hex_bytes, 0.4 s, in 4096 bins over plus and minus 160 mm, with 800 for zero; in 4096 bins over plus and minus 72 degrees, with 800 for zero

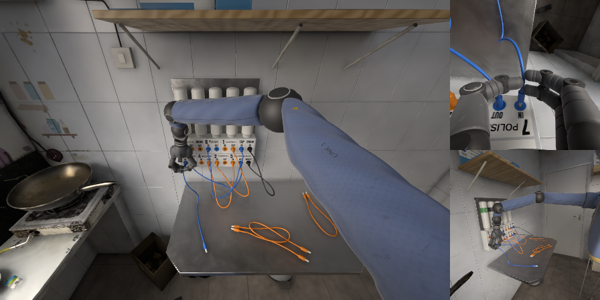R -233 568 728, -10 99 12, -99 -9 -7, 0, tips 0 -15 159, 15 8 161, -15 8 161. Base. Head 7 31. Camera 773, 0 52 86, 100 0 0

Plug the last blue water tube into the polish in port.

7EA7F97FF800800800FF3800800800800800800800800800800800800800800
